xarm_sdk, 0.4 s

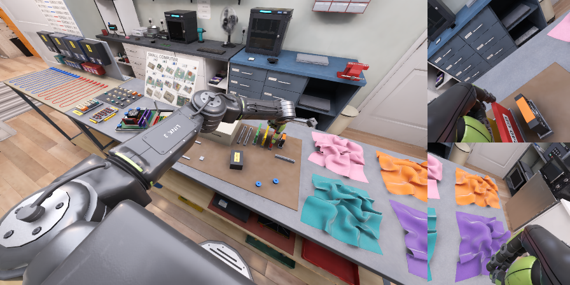R 348 -470 218, 0 0 -100, 82 -57 0, 0, tips 14 43 123, 24 50 125, 6 51 126, -10 41 60, -21 40 55. L 680 4 77, 1 1 -100, -100 -5 -1, 72, tips 15 12 123, 15 -105 124, 6 -44 74, -10 -40 66, -21 -39 60. Base. Head 28 48. Camera 93 34 571, 59 32 -74, 47 -88 0
right.set_servo_cartesian([348.3, -470.4, 218.5, -180.0, -0.1, 55.4])
right.set_gripper_position(0)
right.move_thumb(14.5, 43.0, 123.4)
right.move_index(24.2, 49.8, 125.4)
right.move_middle(5.5, 51.1, 125.6)
right.move_ring(-9.9, 41.3, 60.3)
right.move_little(-21.1, 40.4, 54.6)
left.set_servo_cartesian([680.3, 3.9, 76.9, -179.3, 0.4, -87.1])
left.set_gripper_position(635)
left.move_thumb(15.4, 12.1, 122.8)
left.move_index(14.9, -105.4, 123.8)
left.move_middle(5.9, -43.8, 74.0)
left.move_ring(-9.9, -40.3, 66.0)
left.move_little(-21.1, -39.0, 59.6)
base.move(0.0, 0.0, 0.0)
head.move(28.1, 47.9)

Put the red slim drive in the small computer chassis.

right.set_servo_cartesian([348.3, -470.6, 218.4, -180.0, -0.1, 55.4])
right.move_thumb(16.3, 45.7, 122.5)
right.move_index(24.0, 49.1, 125.3)
right.move_middle(5.5, 48.6, 124.5)
right.move_ring(-10.0, 41.6, 60.1)
right.move_little(-21.0, 40.8, 54.1)
left.set_servo_cartesian([680.2, 5.3, 77.6, -179.3, 0.4, -87.1])
left.set_gripper_position(633)
left.move_thumb(15.4, 11.4, 123.5)
left.move_index(14.9, -105.3, 123.9)
left.move_middle(5.9, -43.8, 73.9)
left.move_ring(-10.0, -40.4, 66.2)
left.move_little(-21.6, -39.0, 59.9)
base.move(0.0, 0.1, 0.0)
